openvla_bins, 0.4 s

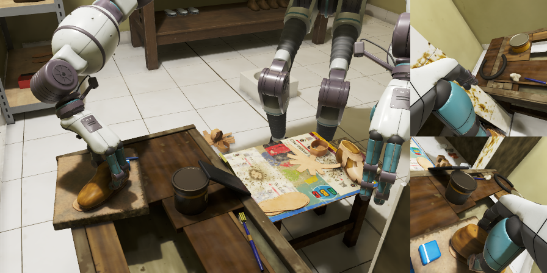R -235 92 937, 2 84 55, 77 34 -54, 42, tips 22 25 153, 30 87 155, 6 89 155. L 318 61 719, 0 83 55, 40 -51 76, 119, tips 21 13 152, 30 -130 154, 6 -130 154. Camera 1072, 0 -83 -55

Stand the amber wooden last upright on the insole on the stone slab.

125 131 128 128 128 128 58 128 128 128 128 128 128 128 128 128 128 128 128 128 128 128 255 128 128 128 128 128 128 128 128 128
